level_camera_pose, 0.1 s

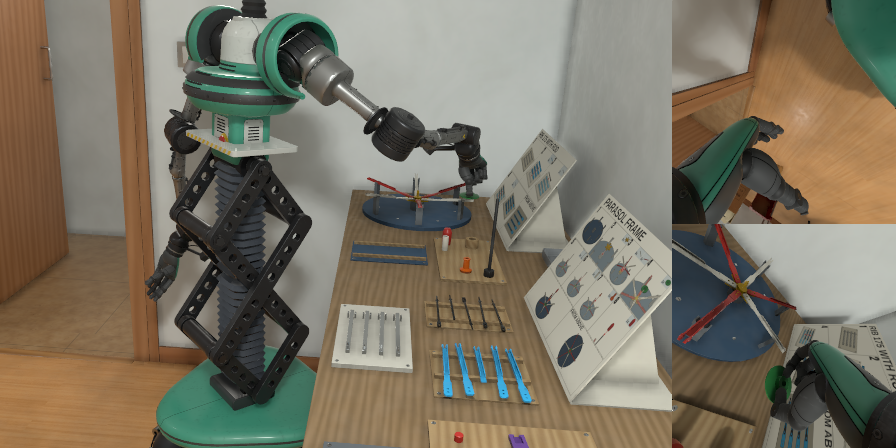R 405 545 1849, 24 97 -6, 20 1 98, 9, tips 18 28 107, 18 60 109, 7 44 65, -10 41 58, -22 41 53. L -556 938 1981, -60 51 -62, 1 -76 -65, 96, tips 15 12 123, 21 -106 124, 4 -106 125, -13 -107 122, -28 -104 102. Base. Camera 1426, 1 33 94, 100 -4 0
R601636712524597494520501598009t500500500i500500500m500500500r500500500l500500500 L361734745440551438501424435096t500500500i500500500m500500500r500500500l500500500 B500500500

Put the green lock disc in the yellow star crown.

R598636724525597501492501600000t499502499i500494497
